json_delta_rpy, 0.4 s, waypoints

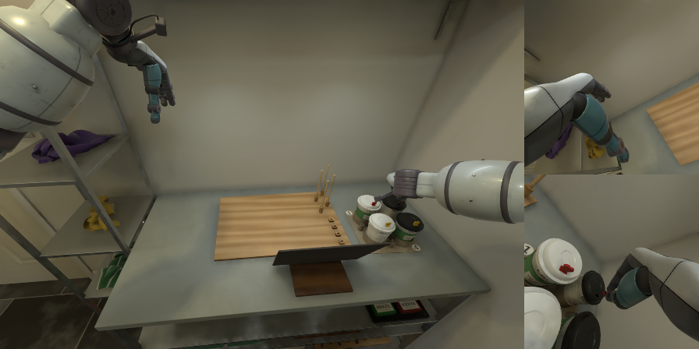R 708 -658 175, 2 -57 -82, 96 -23 18, 0, tips 21 49 152, 25 66 155, 9 56 79. L 743 196 562, 0 0 -100, -100 0 0, 119, tips 22 14 152, 30 -130 154, 6 -130 154. Base. Camera 139 -11 747, 81 -10 -58, -12 -99 0

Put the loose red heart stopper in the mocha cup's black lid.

{"right": {"position": {"x": -1.0, "y": 0.0, "z": -3.1}, "rotation": {"roll": -0.1, "pitch": -0.1, "yaw": 0.0}, "thumb": {"thumb_x": 5.8, "thumb_y": 31.1, "thumb_z": -14.0}, "index": {"index_x": 6.9, "index_y": -32.0, "index_z": -17.0}, "middle": {"middle_x": 0.0, "middle_y": 0.1, "middle_z": 0.0}}, "left": {"position": {"x": -0.2, "y": 0.2, "z": -0.2}}, "base": {"forward": 0.1, "left": 0.0, "turn_left": 0.0}}
